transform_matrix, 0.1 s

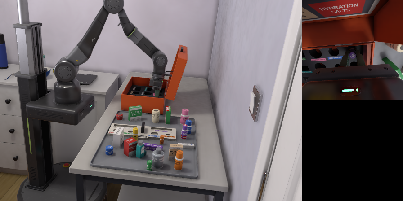R 550 87 901, 0 0 -100, 10 -100 0, 21. Camera 800 -1412 1511, -17 91 -38, 98 21 6
matrix: 0.995 0.095 0.002 0.550 0.095 -0.995 0.004 0.087 0.002 -0.004 -1.000 0.901; gripper: 0.021

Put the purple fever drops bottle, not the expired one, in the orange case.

matrix: 0.995 0.104 0.001 0.550 0.104 -0.995 0.004 0.086 0.001 -0.004 -1.000 0.901; gripper: 0.036
